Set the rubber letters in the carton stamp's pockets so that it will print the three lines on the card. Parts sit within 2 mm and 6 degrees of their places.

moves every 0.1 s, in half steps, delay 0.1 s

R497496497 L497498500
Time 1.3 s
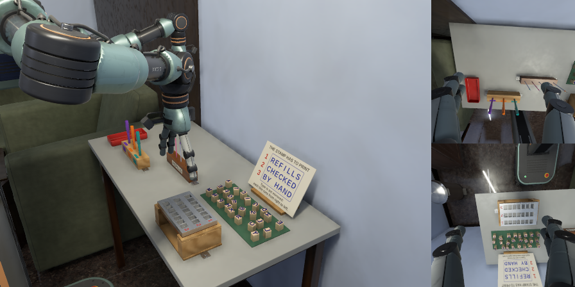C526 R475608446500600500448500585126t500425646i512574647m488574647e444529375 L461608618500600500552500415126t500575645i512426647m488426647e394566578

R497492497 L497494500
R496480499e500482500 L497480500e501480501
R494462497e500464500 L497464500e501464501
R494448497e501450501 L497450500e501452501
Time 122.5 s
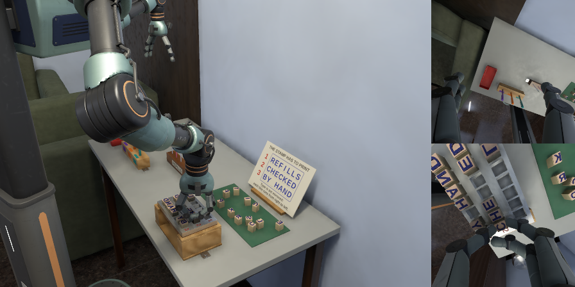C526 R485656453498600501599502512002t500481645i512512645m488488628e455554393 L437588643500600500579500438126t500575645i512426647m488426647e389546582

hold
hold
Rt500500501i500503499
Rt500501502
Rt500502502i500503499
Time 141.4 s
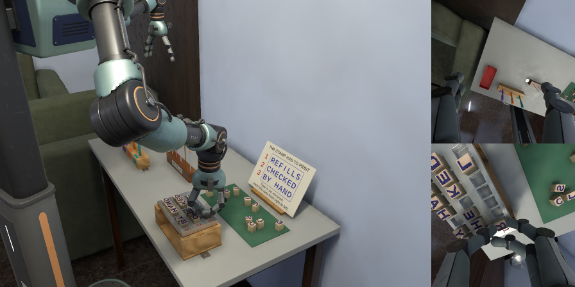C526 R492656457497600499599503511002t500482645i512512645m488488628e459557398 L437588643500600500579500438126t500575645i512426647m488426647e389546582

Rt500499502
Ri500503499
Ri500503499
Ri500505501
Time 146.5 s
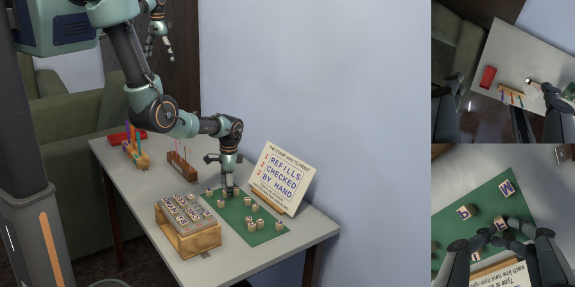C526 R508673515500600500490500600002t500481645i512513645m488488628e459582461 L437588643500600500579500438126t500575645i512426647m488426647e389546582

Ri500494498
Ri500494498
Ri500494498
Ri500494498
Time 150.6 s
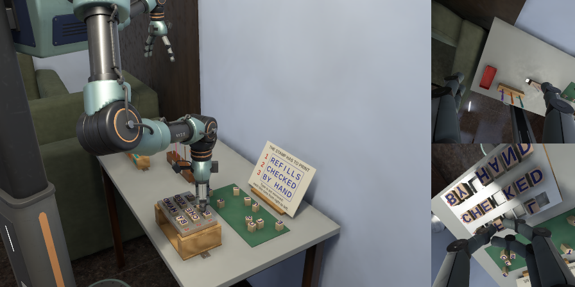C526 R488656469501600493494507600000t500481646i512507644m488488628e447570410 L437588643500600500579500438126t500575645i512426647m488426647e389546582

hold
hold
Rt500501500i500503500
hold
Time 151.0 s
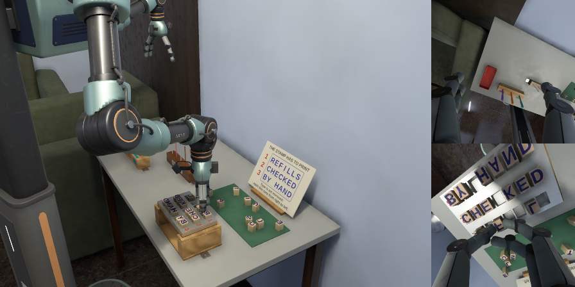C526 R488656469501600493494507600000t500481646i512508644m488488628e447570410 L437588643500600500579500438126t500575645i512426647m488426647e389546582

Rt500502499i500503499
Rt500503499i500503500
Rt500503498i500503499
Ri500504500
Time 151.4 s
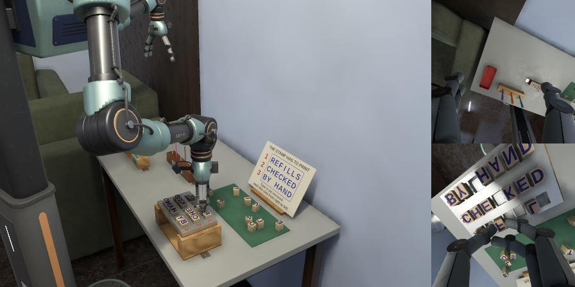C526 R488656469501600493494507600001t500482645i512512643m488488628e447570410 L437588643500600500579500438126t500575645i512426647m488426647e389546582

Ri500505501
Ri500506502
Rt500502500i500504501
Rt500501501
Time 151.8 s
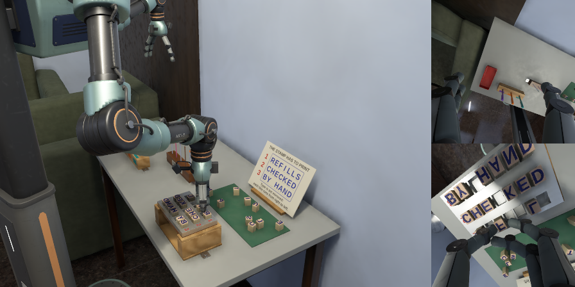C526 R488656469501600493494507600004t500482644i512518644m488488628e447570410 L437588643500600500579500438126t500575645i512426647m488426647e389546582

hold
hold
R497486500
R500472500
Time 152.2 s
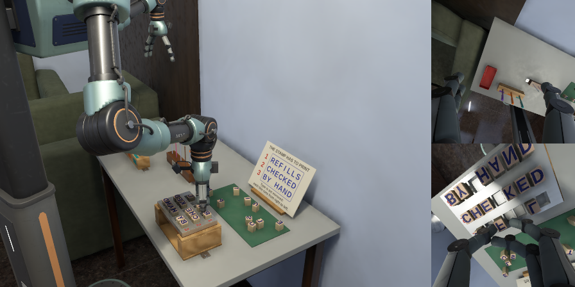C526 R488655469501600493494507600004t500482646i512518644m488488628e447570410 L437588643500600500579500438126t500575645i512426647m488426647e389546582

R507464501500494500500
R519464503501484501500t500500499i500500501
R546478509501464501500t500499500i500499501
R569502516504442501500
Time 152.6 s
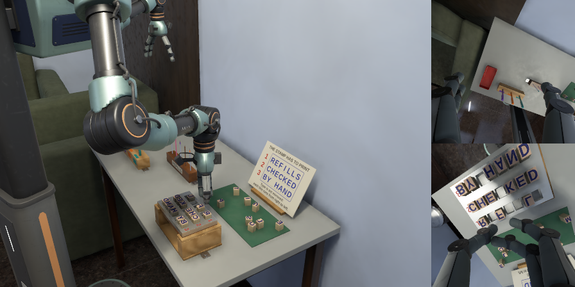C526 R494649470501600494480506598004t500482645i512518645m488488628e454567408 L437588643500600500579500438126t500575645i512426647m488426647e389546582

R585526520504428501500i500499501
R589542521504422501500i500500501
R583548521503420503500
R576548517503420503500
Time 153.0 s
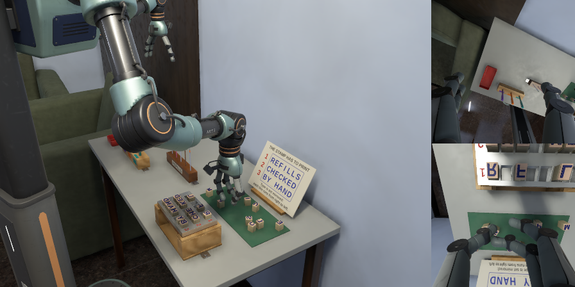C526 R513657475501600498430502572005t500481646i512518646m488488628e464571418 L438588643500600500579500438126t500575645i512426647m488426647e389546582

R560542514503428503500
R542536511501444501500
R523530504501466501500
R507520501
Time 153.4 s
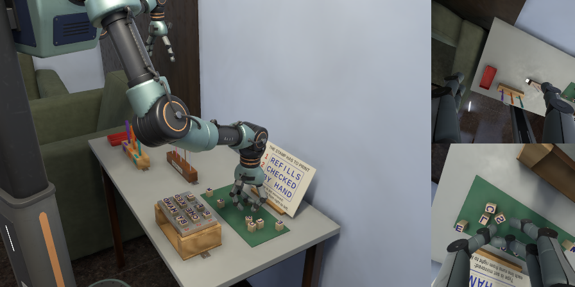C526 R523666478499600500407499538005t500481646i512518646m488488628e469574429 L437588643500600500579500438126t500575645i512426647m488426647e389546582

R499510499
hold
hold
hold
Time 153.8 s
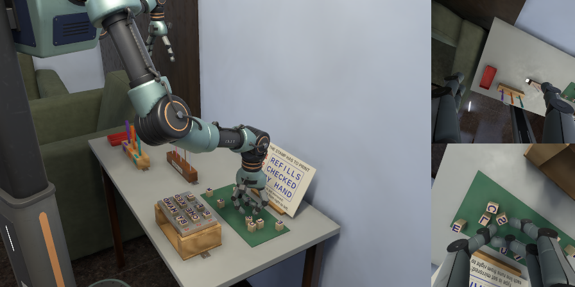C526 R523668477499600500407499537005t500481646i512518646m488488628e469574430 L437588643500600500579500438126t500575645i512426647m488426647e389546582

hold
R497502500
R499510499
R499518499
R499522499
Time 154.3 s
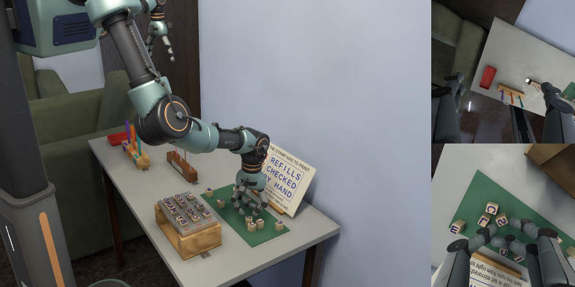C526 R523670477499600500407499537005t500481646i512518646m488488628e469575432 L437588643500600500579500438126t500575645i512426647m488426647e389546582

R497518500
R496510499
R496504499
hold
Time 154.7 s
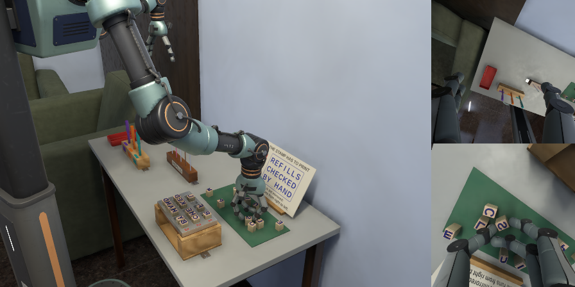C526 R523673477499600500407499537005t500481646i512518646m488488628e469576434 L437588643500600500579500438126t500575645i512426647m488426647e389546582

hold
hold
Ri500494498
hold
Ri500494498
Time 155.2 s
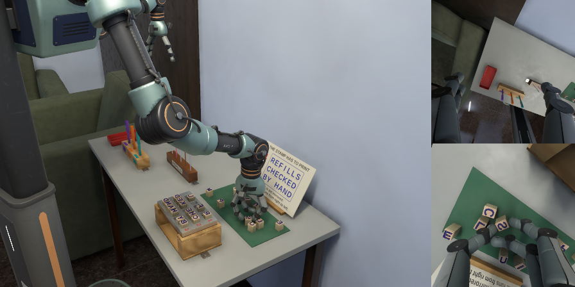C526 R523673477499600500407499537004t500481646i512515645m488488628e469576434 L437588643500600500579500438126t500575645i512426647m488426647e389546582

Ri500494499
Rt500501499
hold
Rt500503499
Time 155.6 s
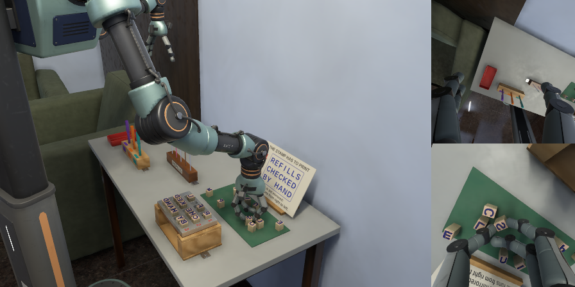C526 R523673477499600500407499537003t500480646i512512645m488488628e469576434 L437588643500600500579500438126t500575645i512426647m488426647e389546582

Rt500505498
Rt500506498
hold
hold
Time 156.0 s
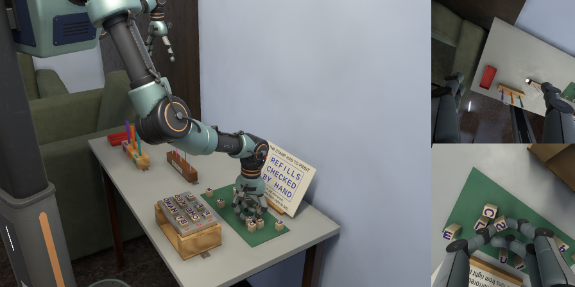C526 R523673477499600500407499537002t500481645i512513646m488488628e469576434 L437588643500600500579500438126t500575645i512426647m488426647e389546582

R497484500
R497470500
R493454499500504500500
R487442499500514500500
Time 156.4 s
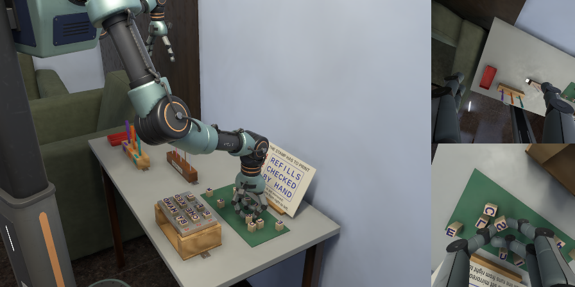C526 R523669478499600500407499537002t500481645i512513646m488488628e469575430 L437588643500600500579500438126t500575645i512426647m488426647e389546582

R475446501499534499500
R462456503499554499500
R452462505500572500500
R449468506500582500500
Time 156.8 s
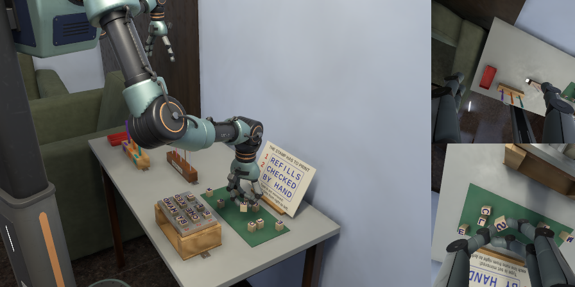C526 R517658478500600499423500564002t500481645i512513646m488488628e466572422 L437588643500600500579500438126t500575645i512426647m488426647e389546582

R446470506499590499500
R448470507499596499500
R449468506500600500500
R451470504500600500500
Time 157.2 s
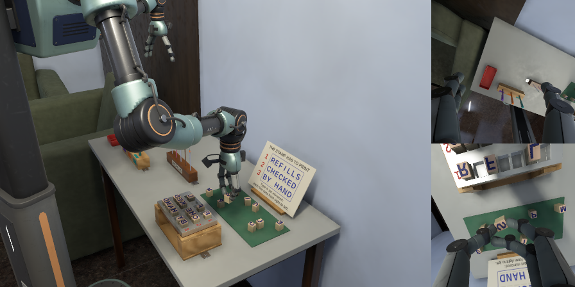C526 R506652480500600499481501598002t500481645i512513646m488488628e460572417 L437588643500600500579500438126t500575645i512426647m488426647e389546582

R449474506499602501500
R446476506499602501500
R444480506499602501500
R441486506499598501500
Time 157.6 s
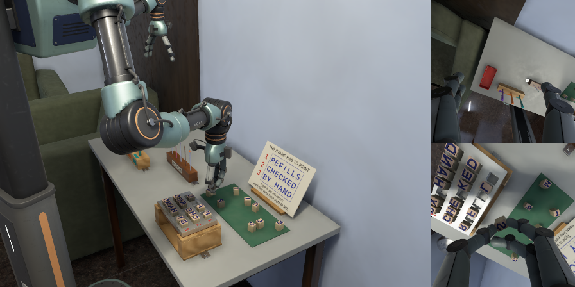C526 R494646481499600498554502584002t500481645i512513646m488488628e453572415 L437588643500600500579500438126t500575645i512426647m488426647e389546582

R441492506500590500500
R442498507500582500500
R446504506499572501500
R453508504499560501500
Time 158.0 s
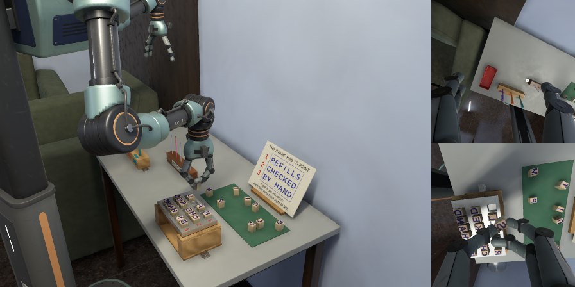C526 R482645482497600499594503533002t500481645i512513646m488488628e440574416 L437588643500600500579500438126t500575645i512426647m488426647e389546582

R470514503500536500500
R489516501
R499510499500502500500
hold
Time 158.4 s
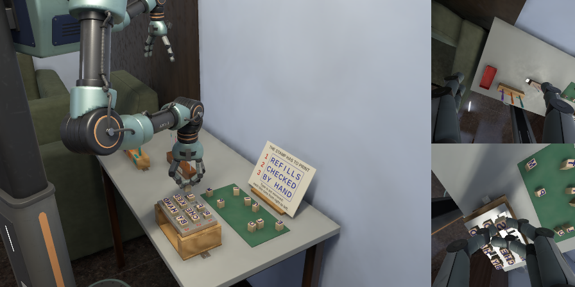C526 R477648483497600500599503511002t500481645i512513646m488488628e435575418 L437588643500600500579500438126t500575645i512426647m488426647e389546582

hold
hold
hold
R497504497503498497500
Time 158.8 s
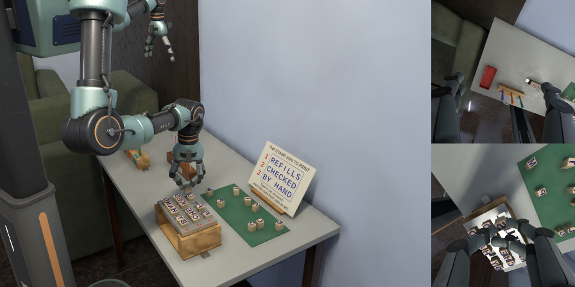C526 R477649483497600500599503511002t500481645i512513646m488488628e435575418 L437588643500600500579500438126t500575645i512426647m488426647e389546582

R497508497505498494500
R499514499
R497518500
R497518500
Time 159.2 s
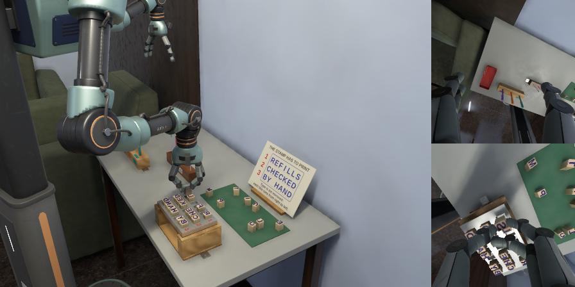C526 R477652483499600502599500512002t500481645i512513646m488488628e434575418 L437588643500600500579500438126t500575645i512426647m488426647e389546582

R499518499
R499516499
R499512499
hold
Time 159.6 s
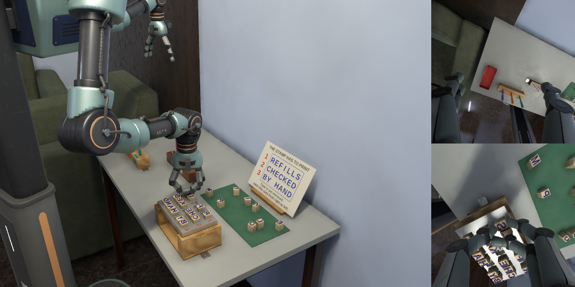C526 R477656483499600502599500512002t500482645i512513646m488488628e433575419 L437588644500600500579500438126t500575645i512426647m488426647e389546582

hold
Rt500499501
hold
Ri500503500
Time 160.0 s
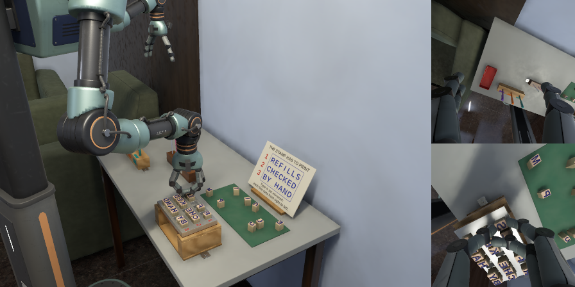C526 R477656483500600502599500512003t500481646i512513646m488488628e433575419 L437588643500600500579500438126t500575645i512426647m488426647e389546582

Rt500500501i500503499
Ri500503499
Rt500501500i500503499
Ri500503500
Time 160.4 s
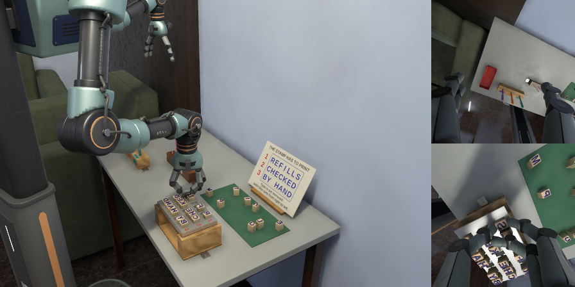C526 R477656483499600502599500512004t500481646i512516645m488488628e433575419 L437588643500600500579500438126t500575645i512426647m488426647e389546582

Rt500500499i500502501
Rt500499499
Rt500498499
Rt500498499
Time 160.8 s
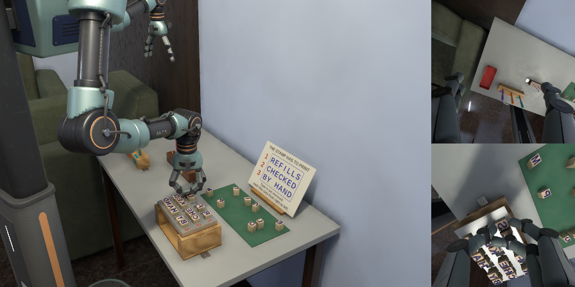C526 R477656483499600502599500512005t500481645i512518646m488488628e433575419 L437588643500600500579500438126t500575645i512426647m488426647e389546582

hold
Rt500499500
Rt500500501
Rt500502502
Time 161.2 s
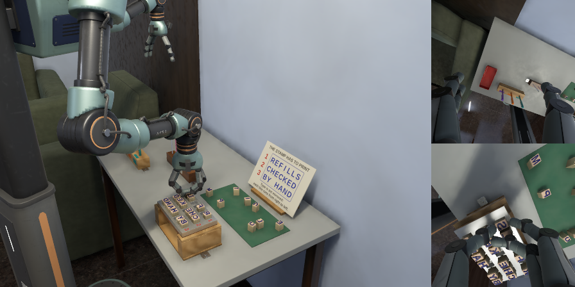C526 R477656483499600502599500512005t500481644i512518646m488488628e433575419 L437588643500600500579500438126t500575645i512426647m488426647e389546582

R499498499
R499488499t500503502
R501474499t500502501
R510466495501506499500t500500499
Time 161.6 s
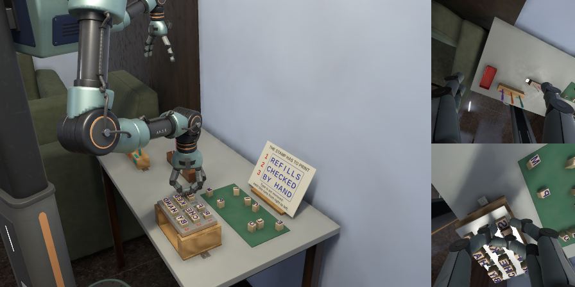C526 R477653483500600502599500512004t500483647i512518646m488488628e434575418 L437588643500600500579500438126t500575645i512426647m488426647e389546582

R522464490499514499500t500499499
R547476481499532499500i500500501
R572492474500550500500
R592508467500564500500
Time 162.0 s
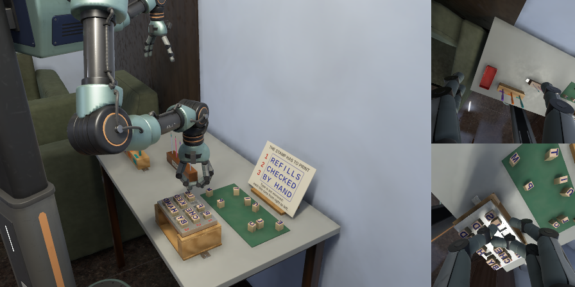C526 R487648479501600501599500489005t500481646i512519646m488488628e446572412 L437588643500600500579500438126t500575645i512426647m488426647e389546582

R602518465500572500500
R596532465500576500500
R592544467500578500500
R583546470500576500500
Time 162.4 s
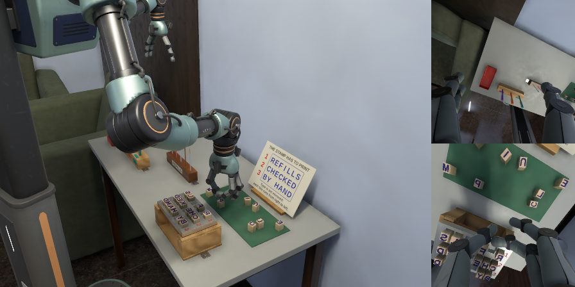C526 R509656472500600501578500437005t500481646i512518647m488488628e464568412 L438588643500600500579500438126t500575645i512426647m488426647e389546582

R574542472499570499500
R557540479499558499500
R540534485499542499500
R519526493500524500500
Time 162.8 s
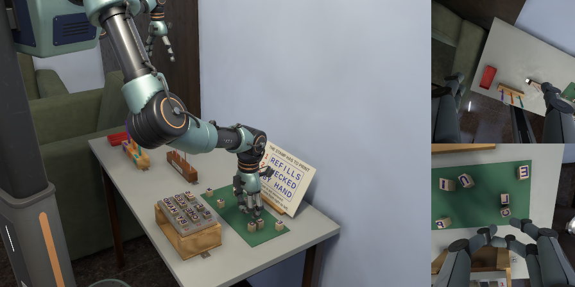C526 R523665467500600500543500410005t500481646i512518647m488488628e470570420 L437588643500600500579500438126t500575645i512426647m488426647e389546582

R503518497
R496508499
hold
hold
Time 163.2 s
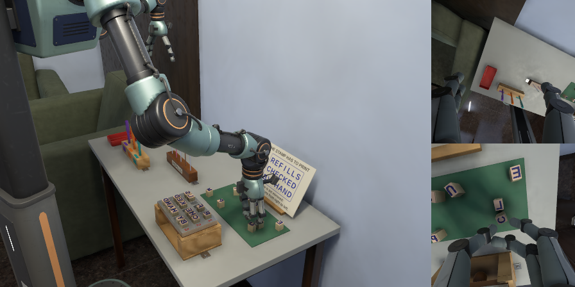C526 R523667467500600500540500408005t500481646i512518647m488488628e470571422 L437588643500600500579500438126t500575645i512426647m488426647e389546582

hold
hold
R500504500
R501510501
R500516503
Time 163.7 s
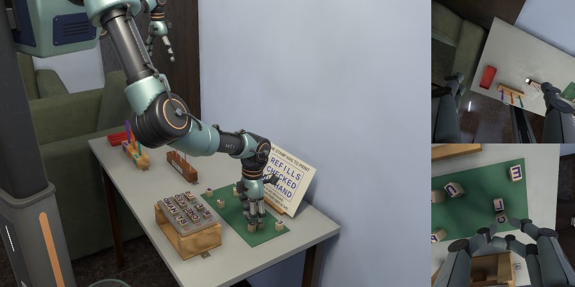C526 R523668467500600500540500408005t500481646i512518647m488488628e470571423 L437588643500600500579500438126t500575645i512426647m488426647e389546582

R499522501
R500518500
R500510497
Rt500499499
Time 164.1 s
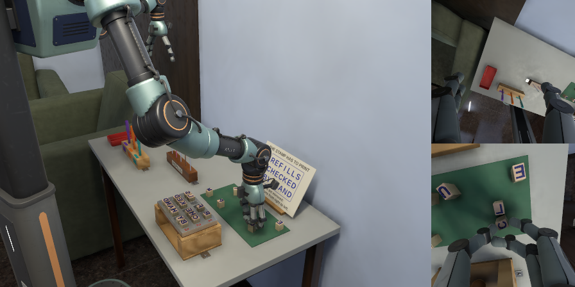C526 R524673467500600500540500408005t500481646i512518647m488488628e469573426 L437588643500600500579500438126t500575645i512426647m488426647e389546582

hold
hold
hold
Ri500497501
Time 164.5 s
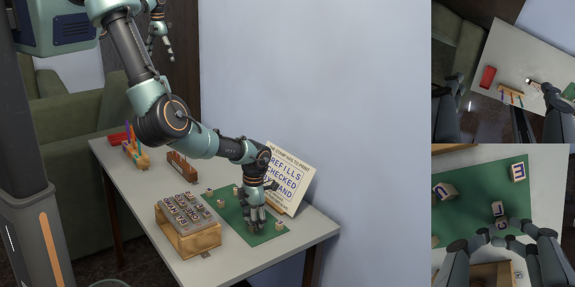C526 R524673467500600500540500408006t500480645i512518647m488488628e469573426 L437588643500600500579500438126t500575645i512426647m488426647e389546582

Ri500493498
Ri500493498
Ri500493498
Rt500501501i500493498
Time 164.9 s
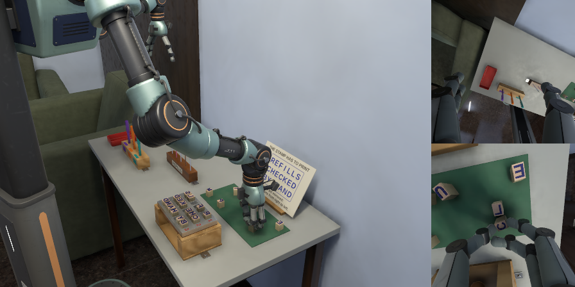C526 R524673467500600500540500408004t500480645i512513646m488488628e469573426 L437588643500600500579500438126t500575645i512426647m488426647e389546582

Rt500503501i500493497
Rt500505500
Rt500507499
Rt500508497
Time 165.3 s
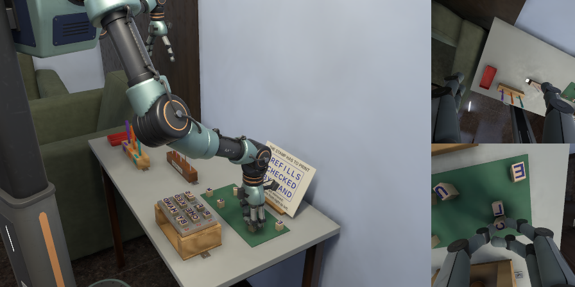C526 R524673467500600500540500408002t500480647i512511645m488488628e469573426 L437588643500600500579500438126t500575645i512426647m488426647e389546582

hold
hold
R499486499
R497470500500498500500
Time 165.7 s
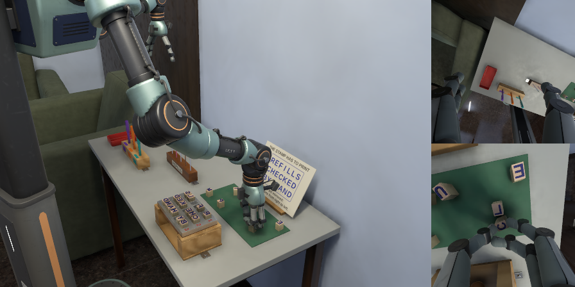C526 R524672467500600500540500408001t500482646i512513645m488488628e469573425 L437588643500600500579500438126t500575645i512426647m488426647e389546582

R491450498500494500500
R481434497500486500500
R456424498500470500500
R430424497500452500500
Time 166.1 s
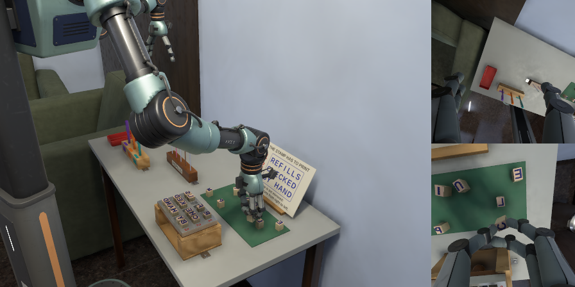C526 R520659467500600500551500414001t500482646i512513645m488488628e469567414 L438588643500600500579500438126t500575645i512426647m488426647e389546582

R413428495501438501500
R406438496501430501500
R398456497501426501500
R394476496501426501500
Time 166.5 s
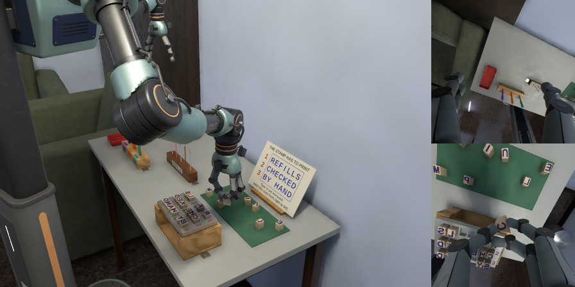C526 R500646466500600501587500450001t500482646i512513645m488488628e465557400 L437588643500600500579500438126t500575645i512426647m488426647e389546582

R396490496501426501500
R412498496501432501500
R430504497500442503500
R449510497499452501500
